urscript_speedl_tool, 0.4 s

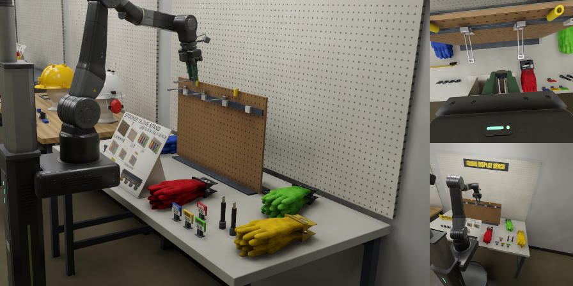R -81 264 2094, 16 98 11, 58 0 -81, 23. Base. Camera 718, 1 25 97, 100 -4 0

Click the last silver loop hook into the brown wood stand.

speedl(in_tool([0.082, 0.226, 0.047, -0.01, -0.03, -0.01]), a=5)
rq_move(255)
set_base([0.000, 0.000, 0.000])
